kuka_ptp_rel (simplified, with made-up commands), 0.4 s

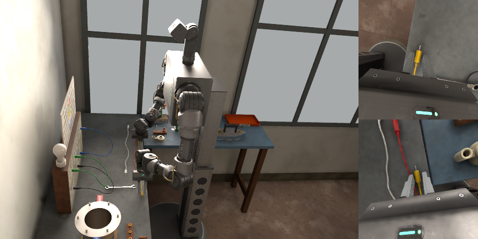R joints 0 34 -63 104 22 -98 132, 246 -307 23, 0 -46 -89, -100 0 0, 22. L joints 0 18 -55 98 -13 -103 157, 253 180 20, 0 40 -92, 100 -1 0, 22. Torso joints 941. Base. Camera 401 1463 1317, -20 -83 -52, -98 16 12

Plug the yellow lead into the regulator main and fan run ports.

R: PTP_REL {A1 -0.09, A2 -0.22, A3 0.22, A4 -0.49, A5 0.04, A6 0.30, A7 -0.22}
R: GRIP(0.0)
L: PTP_REL {A1 0.47, A2 0.11, A3 -1.02, A4 -0.53, A5 1.86, A6 0.22, A7 -0.91}
L: GRIP(0.0)
